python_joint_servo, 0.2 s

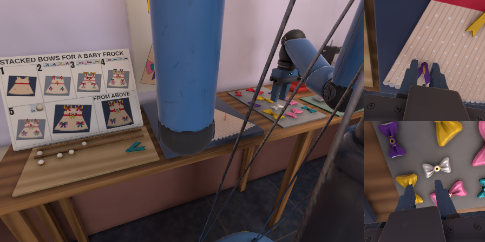R joints 23 -7 118 0 -110 -23, 360 -333 61, 0 0 -100, 0 -100 0, 37. L joints -21 -5 115 0 -109 20, 374 101 55, 0 -1 -100, -3 -100 1, 24. Torso joints 747. Base. Camera -182 334 389, 80 -33 -50, -39 -92 -1
right.servo_j([0.398, -0.123, 2.052, 0.002, -1.927, -0.398])
right.gripper.move(0.037)
left.servo_j([-0.369, -0.092, 2.000, 0.007, -1.909, 0.342])
left.gripper.move(0.024)
torso.move(0.747)
base.move(0.000, 0.000, 0.000)

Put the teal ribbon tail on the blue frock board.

right.servo_j([0.397, -0.124, 2.054, 0.002, -1.927, -0.397])
left.servo_j([-0.312, -0.115, 2.065, 0.008, -1.951, 0.466])
